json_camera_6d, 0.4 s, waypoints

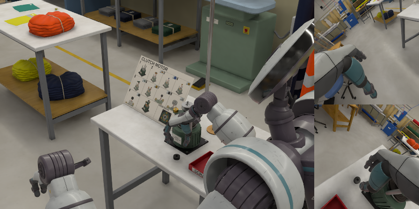R 97 170 1859, 0 87 50, -91 -21 37, 55, tips 24 21 153, 34 98 155, 9 95 154. L -345 317 1311, 0 87 49, 69 36 -63, 119, tips 21 13 152, 30 -130 154, 6 -130 154. Base. Camera 1924, 0 -87 -49
{"right": {"position": [0.097, 0.170, 1.859], "rotation": [-0.422, 0.452, -0.786, -0.907, -0.206, 0.368], "gripper": 0.055, "thumb": [0.024, 0.021, 0.153], "index": [0.034, 0.098, 0.155], "middle": [0.009, 0.095, 0.154]}, "left": {"position": [-0.345, 0.317, 1.311], "rotation": [0.727, -0.342, 0.595, 0.686, 0.357, -0.634], "gripper": 0.119, "thumb": [0.021, 0.013, 0.152], "index": [0.030, -0.130, 0.154], "middle": [0.006, -0.130, 0.154]}, "base": [0.000, 0.000, 0.000]}

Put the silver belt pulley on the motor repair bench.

{"right": {"position": [0.100, 0.067, 1.808], "rotation": [-0.551, 0.417, -0.722, -0.834, -0.263, 0.485], "gripper": 0.070, "thumb": [0.022, 0.013, 0.153], "index": [0.034, 0.104, 0.155], "middle": [0.009, 0.102, 0.155]}, "left": {"position": [-0.345, 0.318, 1.311], "rotation": [0.727, -0.342, 0.595, 0.686, 0.357, -0.634], "gripper": 0.119, "thumb": [0.021, 0.013, 0.152], "index": [0.030, -0.130, 0.154], "middle": [0.006, -0.130, 0.154]}, "base": [0.000, 0.000, 0.001]}
